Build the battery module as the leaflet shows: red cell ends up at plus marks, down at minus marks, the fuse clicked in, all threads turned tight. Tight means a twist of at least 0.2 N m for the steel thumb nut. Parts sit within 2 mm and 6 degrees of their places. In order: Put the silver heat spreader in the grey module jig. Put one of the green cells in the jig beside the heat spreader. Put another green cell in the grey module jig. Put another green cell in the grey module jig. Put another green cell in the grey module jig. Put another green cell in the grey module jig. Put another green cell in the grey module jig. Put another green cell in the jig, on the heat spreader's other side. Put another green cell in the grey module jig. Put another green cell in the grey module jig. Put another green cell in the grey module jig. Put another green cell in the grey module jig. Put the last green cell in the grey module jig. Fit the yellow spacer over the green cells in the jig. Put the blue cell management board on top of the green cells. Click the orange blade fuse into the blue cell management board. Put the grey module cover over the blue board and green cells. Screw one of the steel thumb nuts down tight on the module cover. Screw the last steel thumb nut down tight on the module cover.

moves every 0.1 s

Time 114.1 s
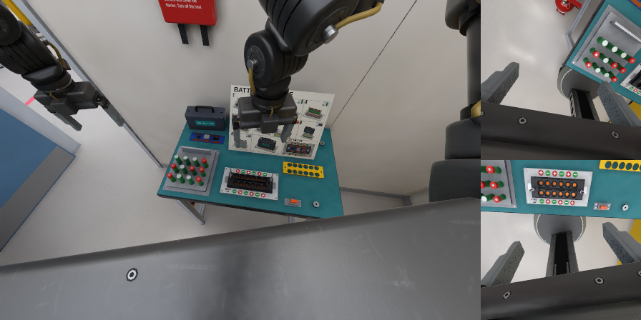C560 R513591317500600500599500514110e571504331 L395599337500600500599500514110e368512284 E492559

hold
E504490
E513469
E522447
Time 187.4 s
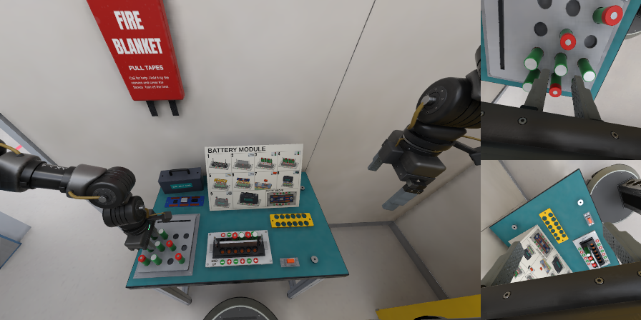C545 R586587314500600500476500403110e636507279 L424659306500600500505500400032e372557303 E498545

hold
hold
hold
hold
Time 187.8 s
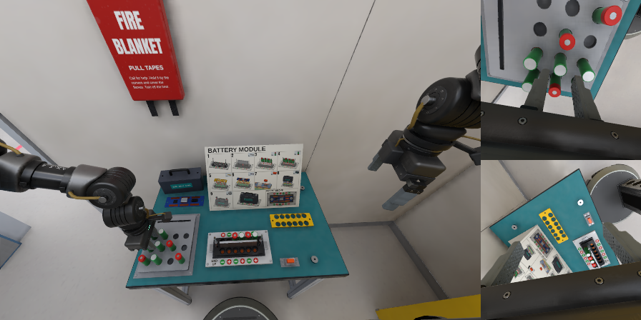C545 R586587314500600500476500403110e636507279 L424659306500600500505500400032e373557304 E498545

L501508501
L501516501
L501521500
L500519500
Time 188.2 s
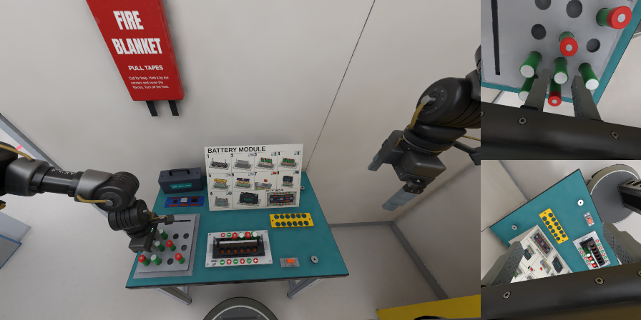C545 R586587314500600500476500403110e636507279 L424665306500600500505500400032e373561304 E498545

L500512500e498512498
Le498508497
hold
hold
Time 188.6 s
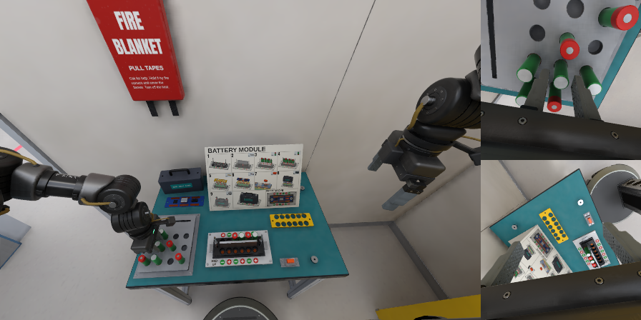C545 R586587314500600500476500403110e636507279 L424667306500600500505500400032e373564303 E498545

hold
L500500499500500500478
hold
hold
L500500500
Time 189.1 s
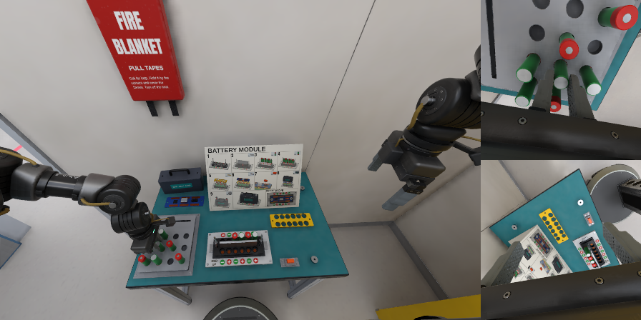C545 R586587314500600500476500403110e636507279 L424667306500600500505500400020e373565303 E498545

hold
hold
L500496500
L500489500
L500477500
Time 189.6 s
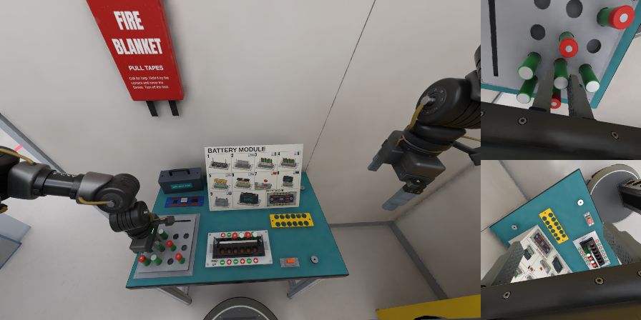C545 R586587314500600500476500403110e636507279 L424665306500600500505500400020e373563303 E498545

L500464500
L503454500
L508449501e505457504
L520453502e518460513
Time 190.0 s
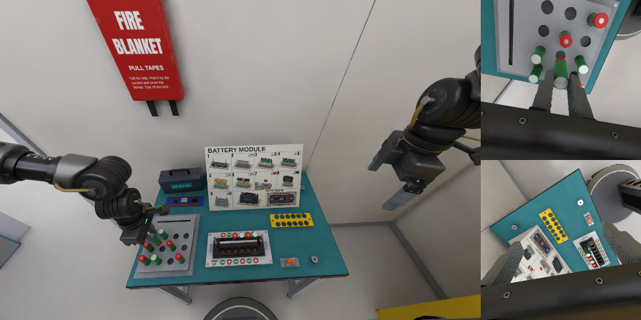C545 R586587314500600500476500403110e636507279 L426646306500600501505501400020e372551303 E498545

L535463503e535467524
L549475505
L555483506
L557487506
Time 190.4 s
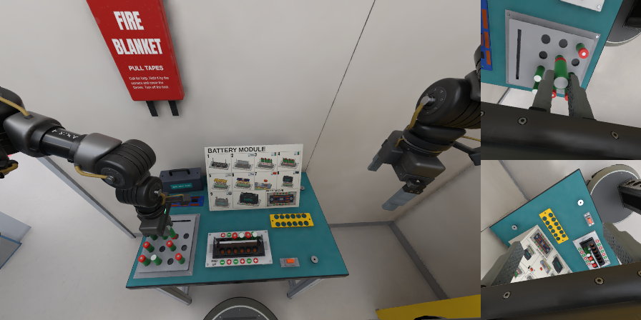C545 R586587314500600500476500403110e636507279 L445637308500600500505500400020e389541314 E498545

L557488505
L556488504
L556488505e556488515
L557488505e556487511
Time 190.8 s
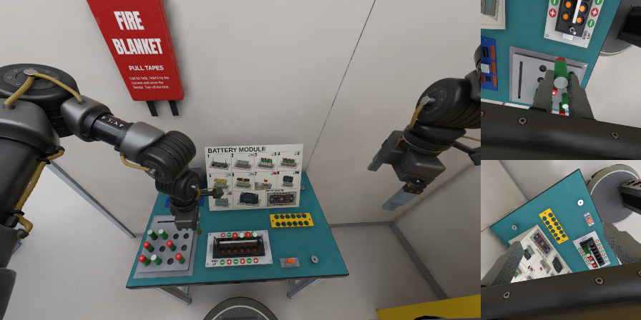C545 R586587314500600500476500403110e636507279 L468632310500600500505500400020e412536323 E498545

L557489505e556490507
L552499505e550501506
L543516504e542515506
L528533503e530529506
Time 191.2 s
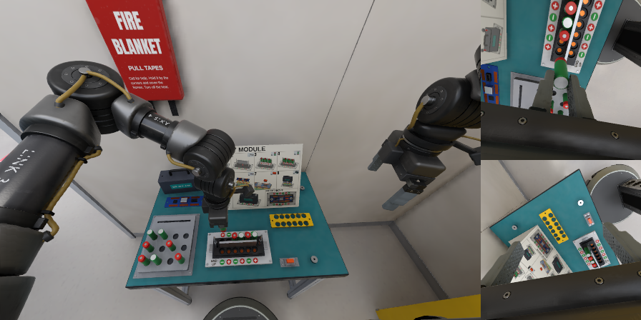C545 R586587314500600500476500403110e636507279 L487634312500600499505499400020e432536326 E498545

L512544501e518537505
L502549501e509539504
L498550500
L498544500
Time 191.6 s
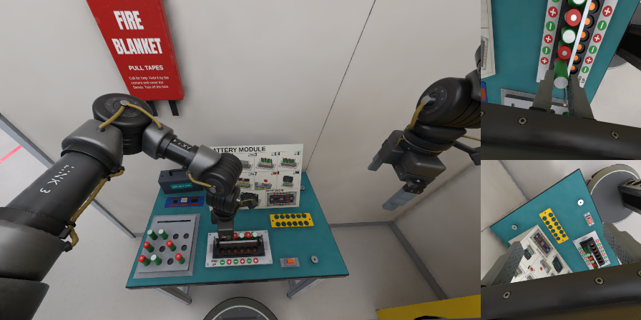C545 R586587314500600500476500403110e636507279 L489654312500600500505500400020e439551327 E498545

L499532499
L499518500
hold
L499502500
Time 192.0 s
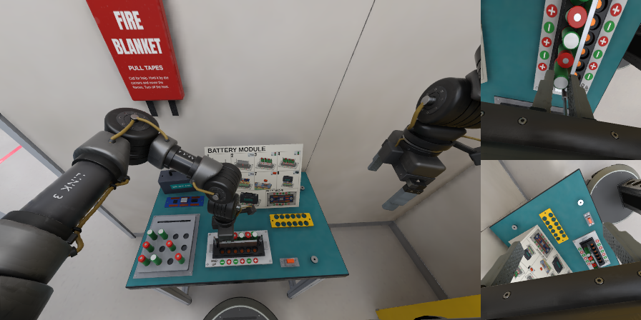C545 R586587314500600500476500403110e636507279 L489660312500600500505500400020e439559327 E498545

hold
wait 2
L500501499
L499503499
L499505499
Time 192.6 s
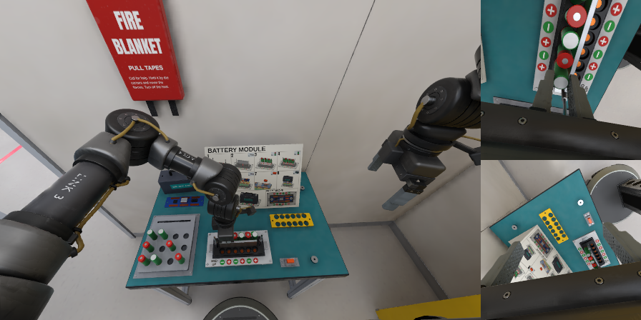C545 R586587314500600500476500403110e636507279 L489661312500600500505500400020e439560327 E498545

L499505499
L500505499
L500505500
L500505500
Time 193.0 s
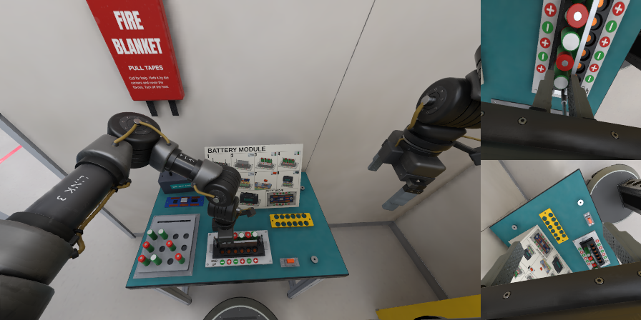C545 R586587314500600500476500403110e636507279 L489663312500600500505500400020e439562327 E498545

L500505500
hold
hold
hold
L500501500500500500510
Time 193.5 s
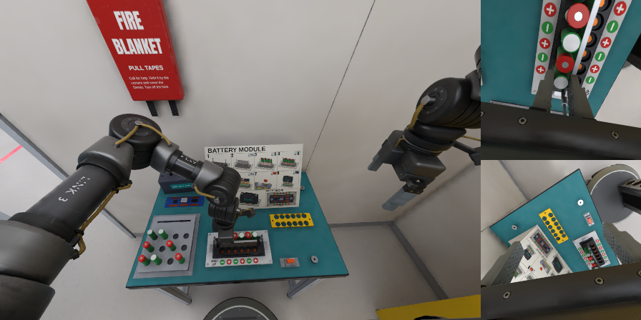C545 R586587314500600500476500403110e636507279 L489664312500600500505500400020e439563327 E498545

L500501500500500500505
hold
hold
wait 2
L499495500
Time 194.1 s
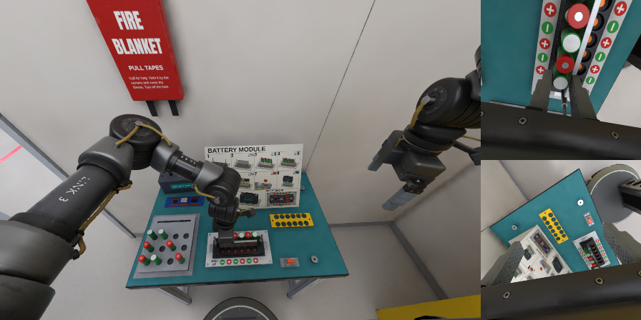C545 R586587314500600500476500403110e636507279 L489665312500600500505500400025e439563327 E498545

L499487500
L500474500
L500459500
L490456496500500500507e489463500
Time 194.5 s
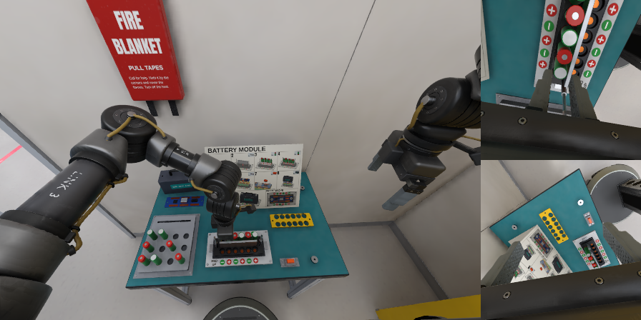C545 R586587314500600500476500403110e636507279 L489655312500600500505500400025e438556327 E498545

L474465490e476468499
L458484484e465483498
L449502481
L445514480
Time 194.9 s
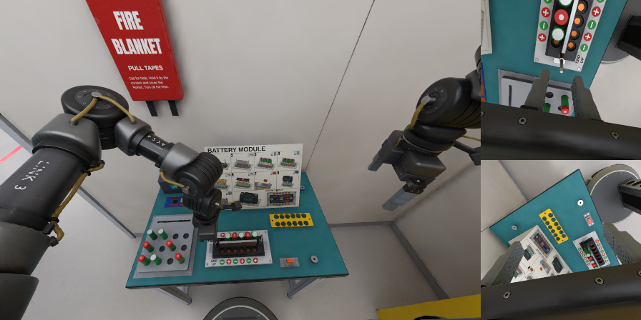C545 R586587314499600500476500403110e636507279 L475647307500600500505500400032e425548327 E498545

L444517479
L445518479
L448517479
L457517483
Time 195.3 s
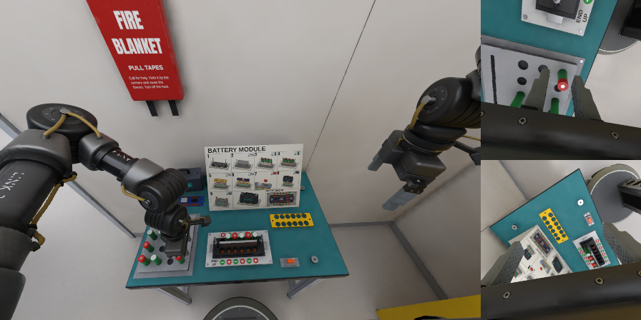C545 R586587314499600500476500403110e636507279 L453654299500600500505500400032e405556322 E498545

L473517489e474516489
L487514496e489509495
L497507499e498504499
Le500502500
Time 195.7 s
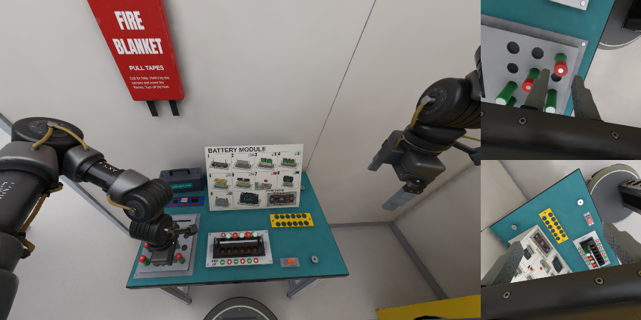C545 R586587314500600500476500403110e636507279 L446659296500600500505500400032e398560319 E498545

hold
hold
L500507500
L500516500
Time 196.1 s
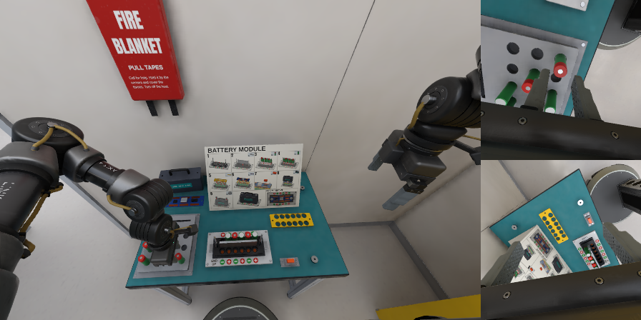C545 R586587314500600500476500403110e636507279 L446659296500600500505500400032e398561320 E498545

L500521500
L500519501
L500512500
L500505500
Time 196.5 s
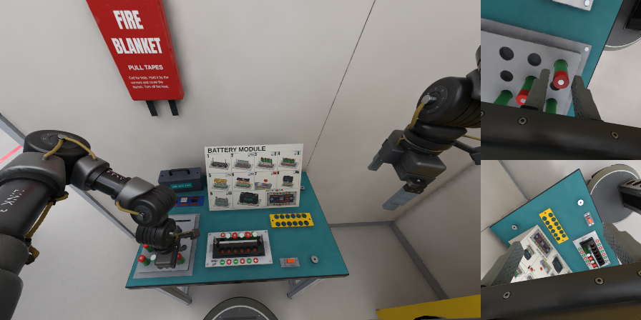C545 R586587314500600500476500403110e636507279 L446667296500600500505500400032e397568318 E498545

hold
hold
L500500500500500500478
hold
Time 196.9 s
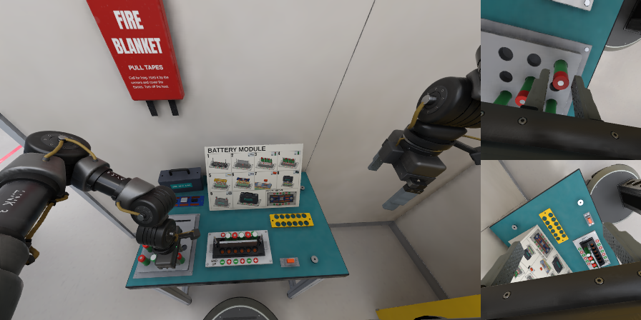C545 R586587314500600500476500403110e636507279 L446667296500600500505500400032e397568318 E498545

hold
hold
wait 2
L500498500
L500492500
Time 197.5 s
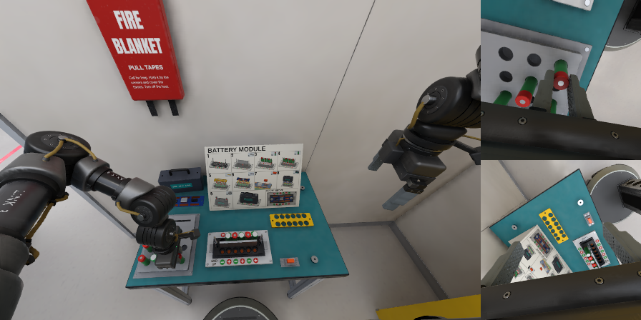C545 R586587314500600500476500403110e636507279 L446667296500600500505500400020e397568318 E498545

L502483500
L509471503
L517462507
L527458512e531456513
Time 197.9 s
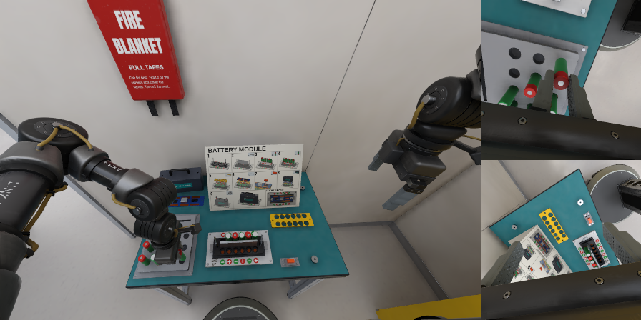C545 R586587314500600500476500403110e636507279 L449657297500600500505500400020e401559321 E498545

L535457515
L539457517
L539457517
L538457517
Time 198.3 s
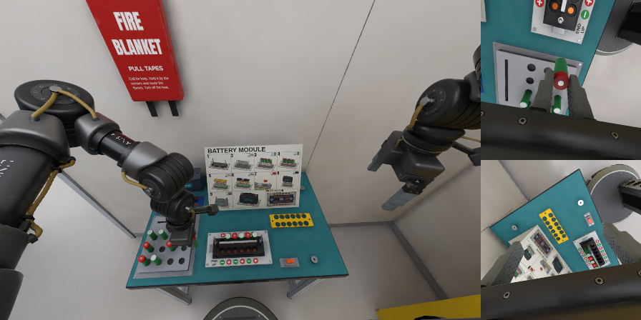C545 R586588314500600500476500403110e636507279 L463640303500600500505500400020e415541324 E498545

L538459517
L540465517
L539477517e531480498
L528506512e525504503
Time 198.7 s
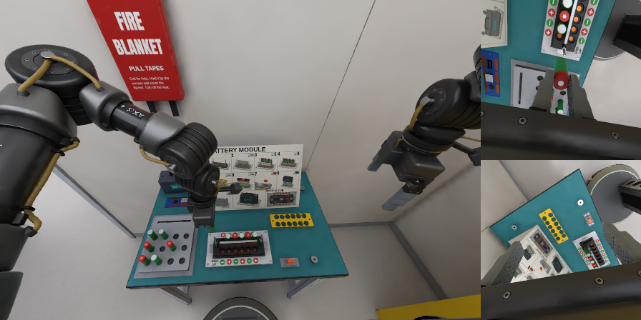C545 R586587314500600500476500403110e636507279 L479626310500600500505500400020e427529324 E498545

L514534506e518527507
L503551502
L498554501
L498554500
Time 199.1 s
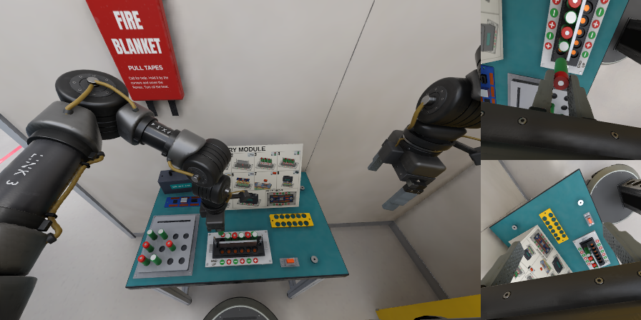C545 R586587314500600500476500403110e636507279 L483642312500600500505500400020e432542327 E498545

L499551499
L500540499
L500527499e503521500
L500514499
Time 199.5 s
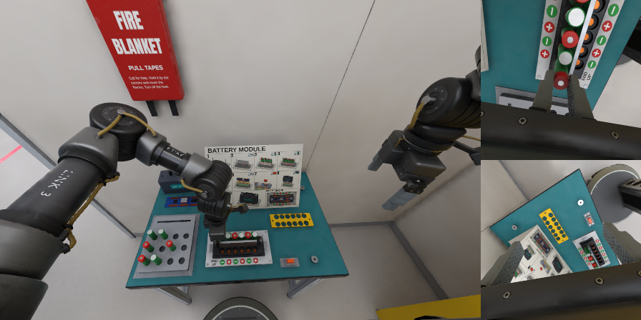C545 R586587314500600500476500403110e636507279 L483659312500600500505500400020e433557327 E498545

L499505499
hold
hold
hold
L500500500
